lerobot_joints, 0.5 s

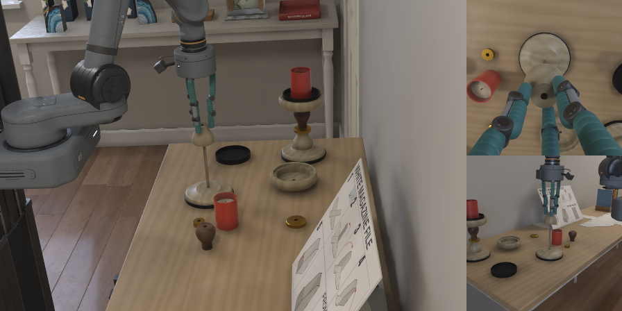R joints -16 -30 13 129 -12 44 -9, 396 239 214, 0 0 -100, -70 71 0, 32. Torso joints 822. Base. Camera 679 -1455 931, -11 90 -43, 99 9 -7
{"j1.pos": -16.3, "j2.pos": -30.3, "j3.pos": 13.0, "j4.pos": 129.1, "j5.pos": -11.6, "j6.pos": 44.1, "j7.pos": -9.3, "grip.pos": 25, "t1.pos": 822.1, "forward.pos": 0.0, "left.pos": 0.0, "turn_left.pos": 0.0}

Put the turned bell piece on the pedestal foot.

{"j1.pos": -16.0, "j2.pos": -30.9, "j3.pos": 30.0, "j4.pos": 134.7, "j5.pos": -4.9, "j6.pos": 17.9, "j7.pos": -1.8, "grip.pos": 17, "t1.pos": 822.1, "forward.pos": 0.0, "left.pos": -0.2, "turn_left.pos": 0.0}
